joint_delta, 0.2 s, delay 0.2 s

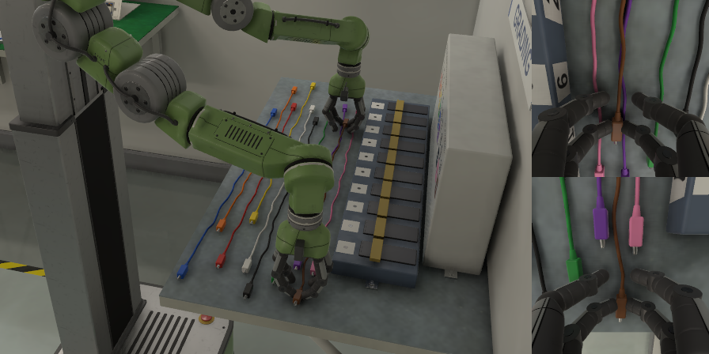R joints 12 -14 62 33 29 -97 17, 478 -280 16, 0 -1 -100, 100 2 0, 22, tips 19 -19 147, 18 19 147, -18 12 145, -18 -10 144. L joints 22 -10 59 32 29 -97 8, 471 358 17, 0 1 -100, -100 0 0, 23, tips 19 20 147, 18 -20 147, -18 -14 146, -18 7 146. Torso joints 832. Base. Camera 602 -1124 816, -19 81 -55, 97 24 2

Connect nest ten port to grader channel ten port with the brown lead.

R496455581519533426537501t500500500i500500500m500450455r500548458 L497456581519534425537501t500500500i500500500m500552456r500449451 B500500500
